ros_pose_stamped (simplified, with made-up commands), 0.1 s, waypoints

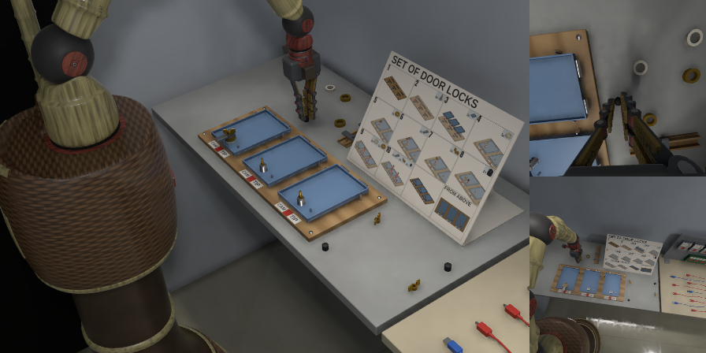R 618 190 861, 0 0 -100, 98 17 0, 12. Base. Camera 86 -1443 1959, 19 77 -61, 95 -31 -10
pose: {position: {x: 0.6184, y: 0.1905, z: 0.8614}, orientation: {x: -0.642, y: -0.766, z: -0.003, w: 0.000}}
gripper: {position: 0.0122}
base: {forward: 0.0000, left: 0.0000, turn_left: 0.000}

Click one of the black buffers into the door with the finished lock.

pose: {position: {x: 0.6137, y: 0.1895, z: 0.8823}, orientation: {x: -0.642, y: -0.767, z: -0.003, w: 0.001}}
gripper: {position: 0.0000}
base: {forward: 0.0000, left: 0.0001, turn_left: 0.000}
